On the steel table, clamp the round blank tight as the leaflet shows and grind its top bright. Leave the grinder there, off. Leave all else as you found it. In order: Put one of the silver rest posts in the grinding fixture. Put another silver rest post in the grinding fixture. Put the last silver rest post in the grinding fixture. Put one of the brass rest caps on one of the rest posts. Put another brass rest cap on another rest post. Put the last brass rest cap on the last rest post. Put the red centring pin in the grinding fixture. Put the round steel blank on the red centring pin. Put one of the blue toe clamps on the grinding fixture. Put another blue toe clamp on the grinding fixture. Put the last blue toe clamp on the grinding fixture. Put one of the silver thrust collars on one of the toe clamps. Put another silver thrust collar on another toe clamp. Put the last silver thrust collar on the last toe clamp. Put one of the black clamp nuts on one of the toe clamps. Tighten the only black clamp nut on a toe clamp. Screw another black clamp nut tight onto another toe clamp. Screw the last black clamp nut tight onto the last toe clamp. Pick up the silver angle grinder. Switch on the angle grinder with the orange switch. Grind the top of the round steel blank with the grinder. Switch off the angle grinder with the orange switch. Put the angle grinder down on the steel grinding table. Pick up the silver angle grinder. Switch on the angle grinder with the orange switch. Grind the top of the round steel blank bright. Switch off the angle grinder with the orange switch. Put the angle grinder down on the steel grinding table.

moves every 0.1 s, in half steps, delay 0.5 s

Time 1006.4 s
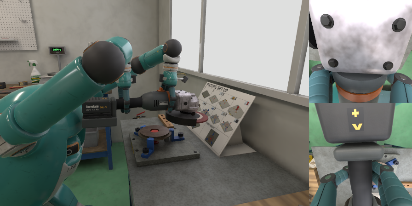C515 R468555435500600499469501595002t500486643i512505644m488505646e470505362 L511555449491600498531501405058t500538645i512461648m488466648e477517511

hold
hold
hold
hold
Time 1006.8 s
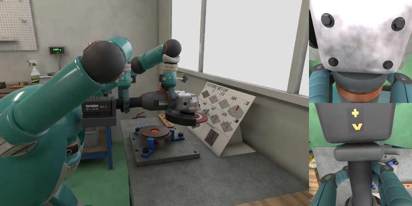C515 R468554435500600499469501595002t500486643i512505644m488505646e470504362 L510555449491600498531501405058t500538645i512461648m488466648e477517510

hold
hold
hold
hold
